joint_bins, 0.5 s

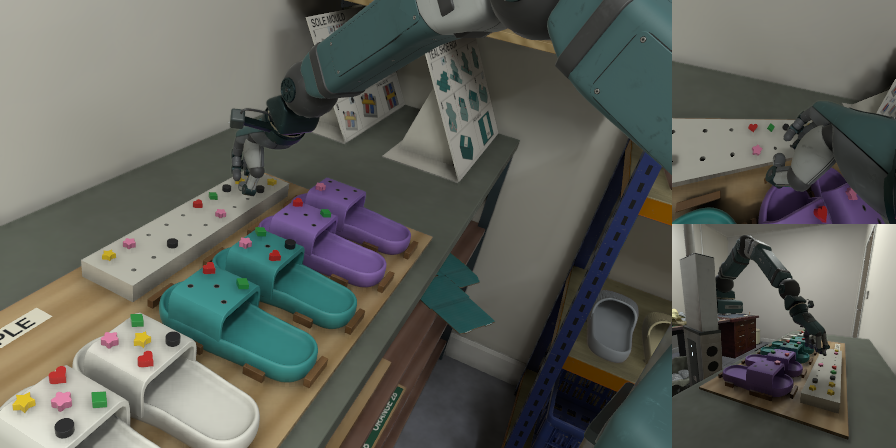R joints 97 59 70 14 18, -8 -724 89, 18 -4 -98, -37 -93 -3, 14, tips 18 27 106, 17 67 108, 7 44 74. Torso joints 705. Base. Camera 496 -75 518, -66 -57 -50, -71 68 16

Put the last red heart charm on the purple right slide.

119 171 69 136 141 37 128 128 128 128 128 128 128 128 128 128 128 128 128
